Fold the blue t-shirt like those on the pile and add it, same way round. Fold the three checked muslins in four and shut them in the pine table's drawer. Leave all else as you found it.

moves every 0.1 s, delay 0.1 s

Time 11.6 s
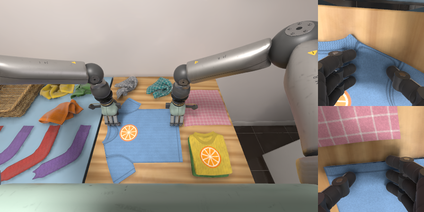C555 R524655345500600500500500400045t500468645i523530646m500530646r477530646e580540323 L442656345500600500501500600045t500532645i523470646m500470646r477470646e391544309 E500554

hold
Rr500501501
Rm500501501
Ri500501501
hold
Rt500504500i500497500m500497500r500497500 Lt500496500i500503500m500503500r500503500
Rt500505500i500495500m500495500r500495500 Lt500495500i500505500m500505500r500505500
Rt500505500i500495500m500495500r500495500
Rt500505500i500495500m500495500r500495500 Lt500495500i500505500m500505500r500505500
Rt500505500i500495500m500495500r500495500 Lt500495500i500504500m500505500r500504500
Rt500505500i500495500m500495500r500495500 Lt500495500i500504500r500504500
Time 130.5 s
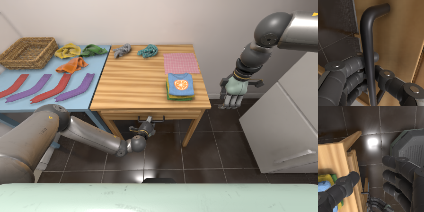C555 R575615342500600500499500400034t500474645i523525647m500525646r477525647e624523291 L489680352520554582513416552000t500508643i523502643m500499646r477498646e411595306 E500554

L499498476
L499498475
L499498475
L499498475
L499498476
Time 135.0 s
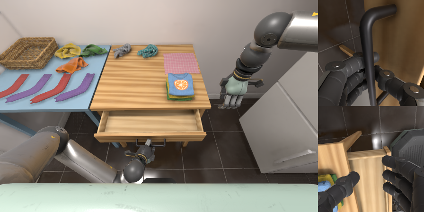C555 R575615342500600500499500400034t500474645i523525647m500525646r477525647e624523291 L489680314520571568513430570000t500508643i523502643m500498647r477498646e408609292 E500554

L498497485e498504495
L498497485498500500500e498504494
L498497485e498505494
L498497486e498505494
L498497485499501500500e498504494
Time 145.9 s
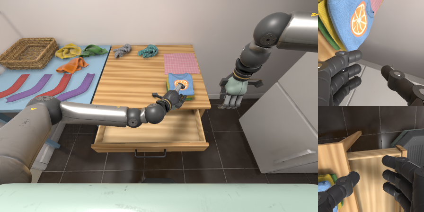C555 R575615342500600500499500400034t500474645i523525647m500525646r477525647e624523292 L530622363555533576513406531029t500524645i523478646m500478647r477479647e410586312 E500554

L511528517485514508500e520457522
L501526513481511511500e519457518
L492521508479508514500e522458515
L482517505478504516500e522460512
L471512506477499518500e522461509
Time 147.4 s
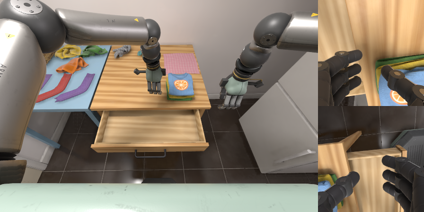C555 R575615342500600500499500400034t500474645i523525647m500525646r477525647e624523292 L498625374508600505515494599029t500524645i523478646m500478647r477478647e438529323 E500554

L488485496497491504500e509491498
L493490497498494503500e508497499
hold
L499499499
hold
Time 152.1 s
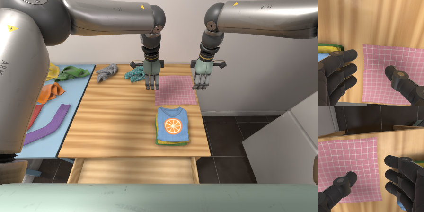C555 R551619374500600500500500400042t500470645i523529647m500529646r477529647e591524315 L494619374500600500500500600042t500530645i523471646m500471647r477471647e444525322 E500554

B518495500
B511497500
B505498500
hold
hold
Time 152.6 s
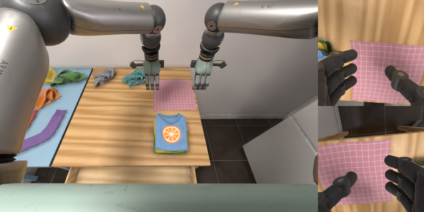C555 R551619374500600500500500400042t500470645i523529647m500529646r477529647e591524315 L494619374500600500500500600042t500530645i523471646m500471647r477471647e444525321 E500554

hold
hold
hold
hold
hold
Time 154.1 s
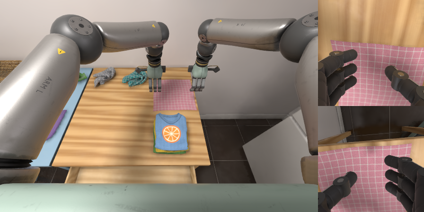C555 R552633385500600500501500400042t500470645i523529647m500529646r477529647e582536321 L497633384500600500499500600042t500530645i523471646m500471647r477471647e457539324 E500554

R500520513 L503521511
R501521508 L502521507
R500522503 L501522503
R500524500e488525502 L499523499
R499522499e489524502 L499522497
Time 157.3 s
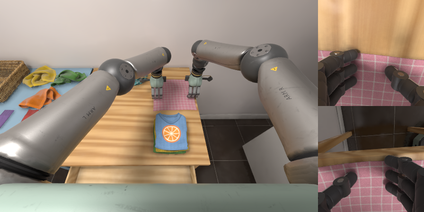C555 R553655393499600500502500400041t500470645i523528646m500529646r477528646e571554325 L499656391500600500498500600040t500529645i523472646m500472646r477472646e472561320 E500554

Rt500504500i500496500m500496500r500495500 Lt500495500i500504500m500504500r500505500
Rt500504500i500495500m500496500r500495500 Lt500496500i500504500m500504500r500504500
R500502497t500504500i500495500m500496500 Lt500495500i500504500m500504500r500504500
Rt500504500i500495500m500496500r500496500 Li500504500m500504500r500504500
Rt500504500i500495500m500496500r500496500 L499502497t500495500m500504500r500504500
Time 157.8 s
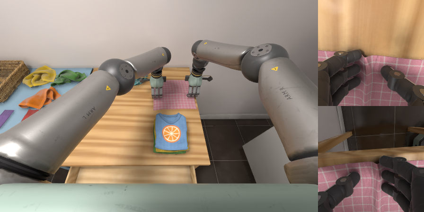C555 R553655393499600500502500400030t500475644i523521647m500523646r477522646e571554325 L499656391500600500498500600029t500523645i523478646m500477646r477478646e472561320 E500554

Rt500504500i500495500m500496500r500496500 Lt500495500i500504500m500504500r500504500
R499503497i500495500m500496500r500496500 Lt500495500i500504501m500504501r500504501
Rt500504500i500495500m500496500r500496500 Lt500495500r500504501
R499502497i500495500m500496501r500496501 L498503496t500495500i500504500m500504500r500504500
Rt500503501i500495500r500496501 Lt500495500i500505500m500505500r500505500
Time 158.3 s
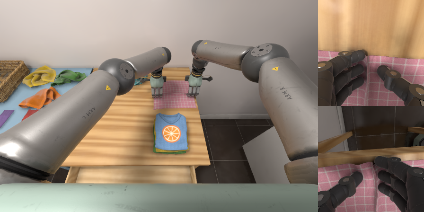C555 R553655393499600501502501400020t500479644i523514647m500517646r477517646e571554325 L499656391500600500498500600018t500518645i523483647m500482647r477483647e472561320 E500554

R500503498t500504500i500495500m500496500r500496500 L498503498t500495500i500505500m500505500r500505500
Ri500495500m500495500r500495500 Lt500495500i500504500m500504500r500505500
Rt500504500i500495500m500495500r500495500 Lt500495500i500504500m500504500r500505500
Rt500504500i500495500m500496500r500495500 Lt500495500i500504500m500505500r500505500
Ri500495500m500496500r500495500 Lt500494500i500504500r500505500
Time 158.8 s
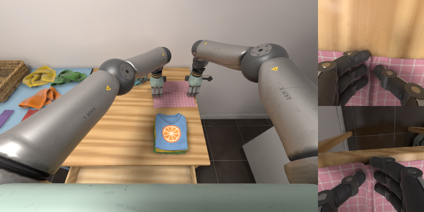C555 R553655393499600500502500400010t500483644i523507647m500511646r477510646e571554325 L499656391500600501498499600008t500513645i523489646m500487647r477490647e472561320 E500554

R499502497t500504500i500494499m500496500r500495500 L498503496t500494499i500505500m500505500r500505500
Rm500496500r500495500 L498503496t500493499i500505500m500506500r500505500
R500503497t500504501i500497500m500496500r500495500 Lt500493499i500505500m500506500r500505500
Rm500496500r500495500 Lt500499500i500505500m500501500r500506500
Rt500502500m500495500 L498502497i500505500m500500499
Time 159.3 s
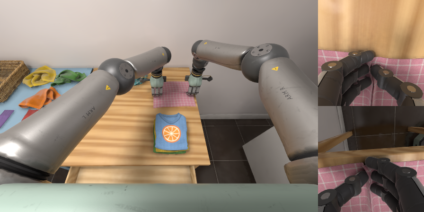C555 R553655393499600501502501400002t500487645i523501646m500507647r477504647e571554325 L499655391500600500498500600000t500508646i523495647m500491647r477496647e472561320 E500554

R500503497t500499500i500499500m500494500 Lt500493497i500502499m500505498r500503498
Rt500501499m500498499r500499499 L498503497t500482491i500507496m500511496r500508495
Rt500512495i500494497m500494497r500494497 Lt500472483i500511493m500517493r500513492
R500503498t500523489i500489494m500489494r500489494 Lt500470481i500512493m500519492r500514492
Rt500530483i500485492m500484492r500485492
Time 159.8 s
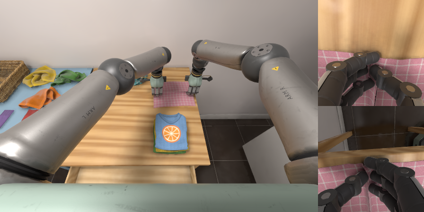C555 R553655393499600500502500400000t500488645i523498646m500506647r477501646e571553325 L499655391500600500498500600000t500506645i523505642m500489647r477501645e472561320 E500554

Ri500489494 L497503497i500503498r500511494
R501502497500500499500
Ri500498499 Lt500473482i500500501
hold
R502503497
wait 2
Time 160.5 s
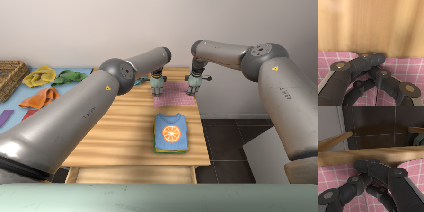C555 R552655393500600501503501400000t500491644i523486639m500508647r477497645e571553325 L499655391500600500498500600000t500505644i523510640m500489647r477502645e472561320 E500554

hold
hold
hold
hold
hold
L497502497
hold
L497503497
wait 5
R502495497 L497495496
R502487496 L497487496501500500500
R502481497501501500500m500480491 L496481497i500500499
R501479496502501499500 L496478496502500501500
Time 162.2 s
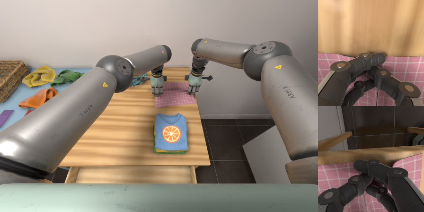C555 R552653392500600500503500400000t500492644i523486639m500509648r477497644e572551324 L499653390500600501498499600000t500504644i523510640m500488647r477503644e470557320 E500554

R501479496502501499500 L496478496
R502480496 L496480497501500500500
R502481497501501500500 L496481497501500500500
R502481496502502500500 L496480497502499500500
R502480496 L496480497
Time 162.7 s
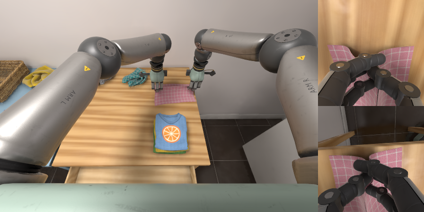C555 R552643391500600503502503400000t500492644i523486639m500509648r477496644e578544323 L499643390500600503499497600000t500504644i523510639m500488647r477503644e464547323 E500554

R502479495501501499500 L496480496501500501500
R501479495501501499500 L496480496502500501500
R501480496501501500500 L496480497502500500500
R502480496502501500500 L496480497
R502480496 L496480497501500500500
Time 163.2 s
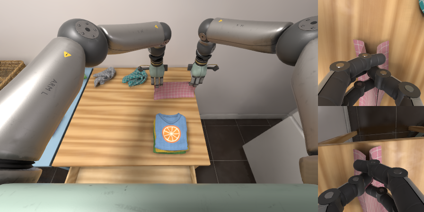C555 R552632389500600506500506400000t500492644i523486639m500509648r477496644e583537321 L499632389500600507500493600000t500504644i523510639m500488647r477503644e458539323 E500554

R502480496501501499500 L496480497
R501482495501501499500 L496482497501500501500
R501488497 L496488498501500501500
hold
hold
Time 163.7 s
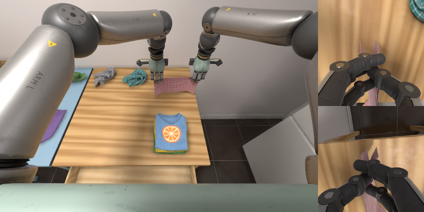C555 R552623388500600508500508400000t500492644i523486639m500509648r477496644e586532319 L499623388500600508501492600000t500504644i523510639m500488647r477503644e456533323 E500554

hold
hold
L496499498
R500500500 L495500500
R497502504501501500500 L493502505
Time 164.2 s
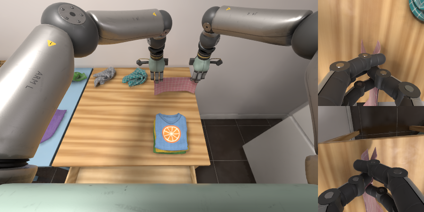C555 R552623388500600508500508400000t500492644i523486639m500509648r477496644e586532319 L499623388500600508501492600000t500504644i523510639m500488647r477503644e456532323 E500554

R494505507 L491504508
R493505508 L491505509501499500500
R495506505 L493506507
R497508502 L494508503
R500509498 L496509498
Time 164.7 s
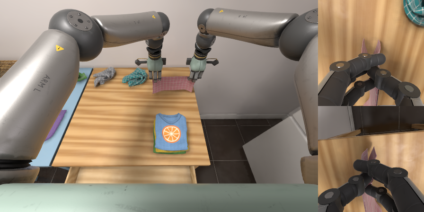C555 R549626392500600508500508400000t500493644i523486639m500509648r477495644e581534321 L497626392500600509500491600000t500504644i523510639m500488647r477503644e458536323 E500554

R501509494501501500500 L497509494
R501508491 L497509491
R501508489 L497508488
R500507488501500499500 L497507488501500500500
R500507488 L497507488
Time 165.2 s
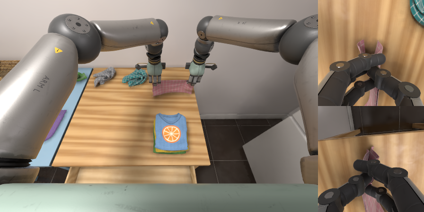C555 R549631389500600509499509400000t500493644i523486639m500510648r477495644e584536321 L496631390500600509500491600000t500504644i523510639m500488647r477503644e454537324 E500554

R501507488501501500500 L496507488501499500500
R501507488 L497507488
R501507488501500500500 L498507488
R501508488 L498508488501500500500
R501508488 L497508489
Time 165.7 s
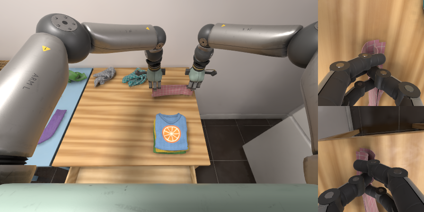C555 R549635384500599511499511401000t500493643i523486639m500510648r477495643e590538319 L496636384500599510500490599000t500504644i523510639m500488647r477503644e448538325 E500554

R501507489 L497507489
R501507489501501500500 L497507489
R501508489e503501499 L497508489
R501508488e503502499 L497508489501499500500
R501507489501500499500 L497508489
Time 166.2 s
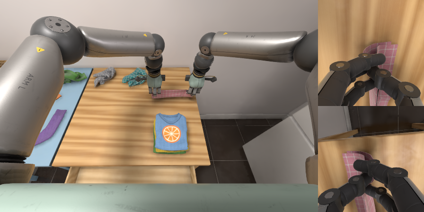C555 R549640378500599512499512401000t500493643i523486639m500510648r477495643e593539318 L496640379501599511500489599000t500504644i523510639m500488647r477503644e444539325 E500554

R501508489 L498508489
R501508489 L498508489501500501500
R501509489 L497508490
R501509490501501500500 L497509490
R501509490 L497509490
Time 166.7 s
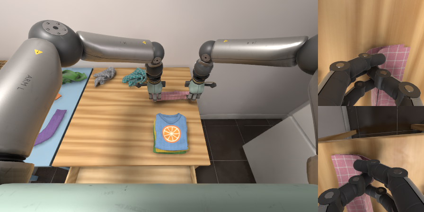C555 R549644374500599513499513401000t500493643i523486639m500510648r477495643e596541317 L497645374500599513500487599000t500504644i523510639m500488647r477503644e442541325 E500554

R501508490501500500500 L497509489501500500500
R501508490 L497509490
R501509490 L498509490
R501510490 L498509491
R501510490 L497510491
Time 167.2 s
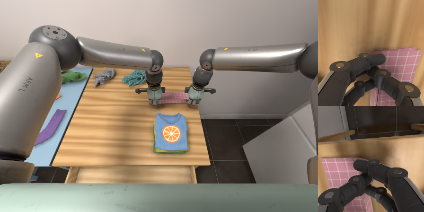C555 R549650368500599514499514401000t500493643i523486639m500510648r477495643e599544316 L497650368500599514500486599000t500504644i523510639m500488647r477503644e440544326 E500554

R501507492 L497508493501499500500
R501503496
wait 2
Rm500479491 Li500500501r500509495
Rt500514491i500509504m500487494r500501499 Lt500485489i500492503m500513494r500500498
Rt500496499i500525507m500503498r500517503 Lt500506498i500477507m500498498r500484502
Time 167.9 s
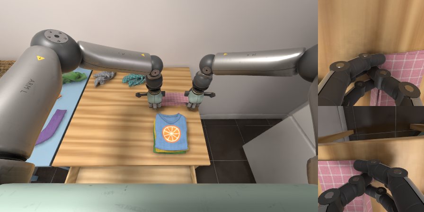C555 R548654366500599514499514401000t500493643i523486639m500510648r477495643e600546316 L496654366500599514500486599000t500504644i523510639m500488647r477503644e439546326 E500554

Rt500482501i500536507m500514499r500527503 Lt500521501i500472506m500488499r500477502
Rt500479502m500516499 Lt500524502m500487500r500478503
Rt500482502i500519501r500518501 Lt500520502i500482502r500482502
Rt500491501i500509500m500506500 Lt500510501m500495500r500490501
Rr500504500 Lr500495500
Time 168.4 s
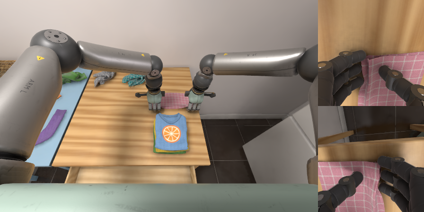C555 R549654366500599514499514401029t500477644i523521647m500524646r477521646e600546316 L496654366500599514500486599029t500523645i523482646m500476647r477480647e439546326 E500554

Lt500501500
hold
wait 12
L500499500
L500499501
hold
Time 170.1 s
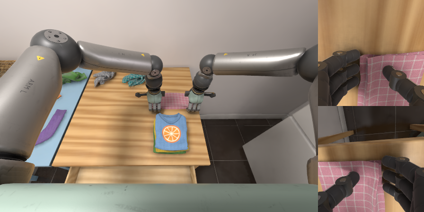C555 R549654366500599514499514401034t500473645i523525646m500526647r477525646e600546316 L496654366500599514500486599034t500527645i523475647m500475646r477475647e439546326 E500554

hold
R499488499499500500500 L500489498498500500500
R499478500497500500500 L500478498496501500500
R499474500496500499500 L500474499495501500500
R498475500496499499500 L500475498495500500500
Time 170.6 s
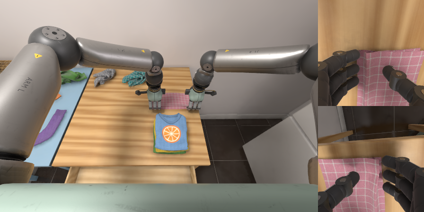C555 R549649366500599512499512401034t500473645i523525646m500526647r477525646e600543315 L496649366500599511500489599034t500527645i523475647m500475646r477475647e439543325 E500554

R500475502496498500500 L498475500496501500500e504484498
R502475504496497500500e494485501 L496476501497503500500
R503475505497496500500 L496476501497504500500
R503476505497496500500 L495476501496504500500
R504477504496496499500 L495476501496504500500
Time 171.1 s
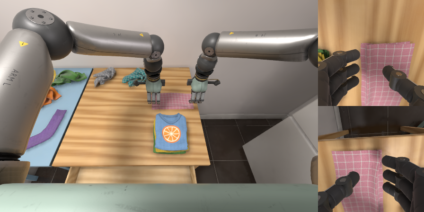C555 R550636368500600505503505400034t500473645i523525646m500526647r477525646e598536316 L496636367500600504504496600034t500527645i523475647m500475646r477475647e439534324 E500554

R504477505497497499500 L496478501497504500500
R501486503499498500500 L497486500
R500495500
L499499499
hold
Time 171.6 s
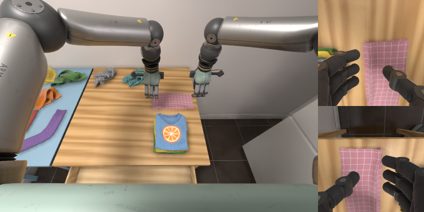C555 R551627370500600501508501400034t500473645i523525646m500526647r477525646e596531315 L494627367500600500510500600034t500527645i523475647m500475646r477475647e439530323 E500554

R498500499500499500500t500498500i500502500m500501500r500502500 L499500499500499500500t500502500i500498500m500498500r500498500
R494501502500493500500t500497500i500503500m500502500r500503500 L497500498500493500500t500503500i500497500m500497500r500497500
R489503506500487500500r500503500 L496500496501488500500
R486503508500484499500m500502500 L495500496501485500500
R486503508500484499500 L495501496500485499500
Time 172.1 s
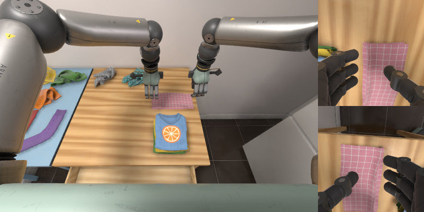C555 R549628371500600501519501402038t500471645i523527646m500527647r477527646e593532317 L493628367500600500500500600039t500529645i523473647m500473647r477473647e438530324 E500554

R487503507500484500500 L496501496500485499500
R487503507500484500500 L496500495501485500500
R487503507500484500500 L496500496501485500500
R487503507500484500500 L496500496500485499500
R487504508500484500500 L496501496500485499500e496499499
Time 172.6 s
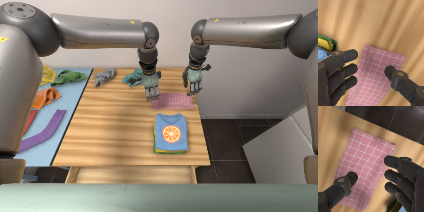C555 R542631376500600500548500412040t500471645i523528646m500528647r477528647e584532320 L491628365501600501471499596040t500530645i523472647m500472647r477472647e433533324 E500554

R487504508500484500500 L496501496501485499500e498496499
R487503507500484500500 L496500496501485500500e497498499
R487503507500484500500 L496500496501485500500
R488503508500484500500 L496500496500485499500
R488503508500484500500 L496500496500485499500
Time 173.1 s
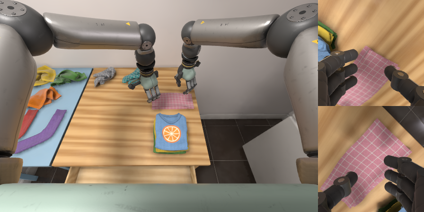C555 R535633381501600500573499431040t500471645i523528646m500528647r477528647e573533323 L489629364502600503444499583040t500530645i523472647m500472647r477472647e430532323 E500554

R487503507500484501500 L496500496501485500500
R487503507501484501500 L496501495501485500500
R488503507501484500500e478511503 L497501495500485499500e496499499
R488503507500484500500e476515503 L497500496500486499500e500495499
R488505507500485500500e477516502 L496500497501485500500e500498500
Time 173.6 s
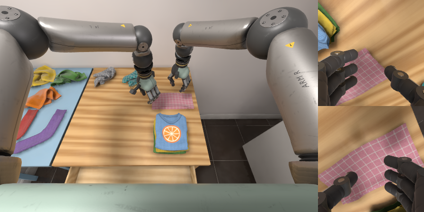C555 R528635386500600500590500457040t500471645i523528646m500528647r477528647e563535324 L487630362502600504423499564040t500530645i523472647m500472647r477472647e426533323 E500554

R490506506500486500500e479514501 L497501497501485500500e499503501
R493511502500488500500e483516501 L499503497501485499500
R497515499500491500500e489518501 L500504498501484499500
R499517498500492500500e492517502 L500505499501484500500
R499517498501492500500e493515499 L501504499501484500500
